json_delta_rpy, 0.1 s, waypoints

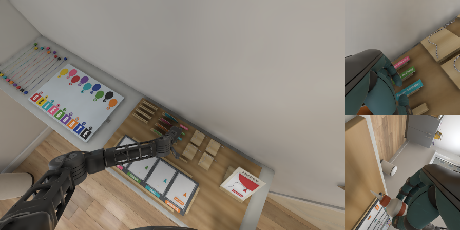R -58 -234 122, 75 57 -33, -64 74 -19, 27, tips 15 25 125, 24 67 126, 6 68 125, -11 43 55. L 397 -11 36, 1 -1 -100, -88 48 -2, 9, tips 17 -30 107, 18 -64 108, 6 -43 73, -10 -40 66. Base. Head 3 69. Camera 216 3 875, 36 2 -93, 4 -100 0

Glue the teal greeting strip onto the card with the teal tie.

{"right": {"position": {"x": 0.0, "y": 0.0, "z": 1.1}, "rotation": {"roll": -0.2, "pitch": -0.5, "yaw": 0.0}, "grip": 0.13, "thumb": {"thumb_x": 0.1, "thumb_y": 8.0, "thumb_z": -1.8}, "index": {"index_x": -0.4, "index_y": -4.5, "index_z": -1.5}, "middle": {"middle_x": -0.2, "middle_y": -3.7, "middle_z": -1.4}, "ring": {"ring_x": 0.0, "ring_y": -0.9, "ring_z": 0.9}}, "left": {"position": {"x": 8.0, "y": 0.4, "z": -12.0}, "rotation": {"roll": 0.0, "pitch": 0.0, "yaw": -0.7}, "thumb": {"thumb_x": 0.0, "thumb_y": 0.9, "thumb_z": -0.1}, "index": {"index_x": 0.0, "index_y": -0.1, "index_z": 0.6}, "middle": {"middle_x": 0.0, "middle_y": -0.2, "middle_z": -0.3}, "ring": {"ring_x": 0.0, "ring_y": 0.0, "ring_z": -1.1}}, "base": {"forward": -0.1, "left": -0.2, "turn_left": 0.0}, "head": {"pan": -0.1, "tilt": 0.0}}
